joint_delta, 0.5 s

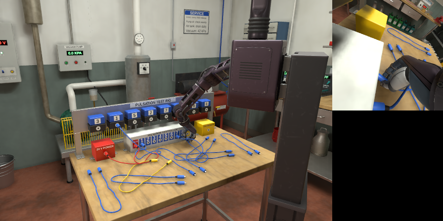R joints 69 38 -126 64 -98 66 4, 446 -349 849, 25 -3 -97, -77 -61 -19, 8, tips 13 27 105, 18 48 106, 3 48 105, -11 43 103, -24 43 92. Torso joints 833. Base. Camera -100 861 1414, 48 -83 -28, -87 -50 0

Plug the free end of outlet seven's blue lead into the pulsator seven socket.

R522519496550490514525492t500508498i500494498m501498499r500499500l500499500 B500500500
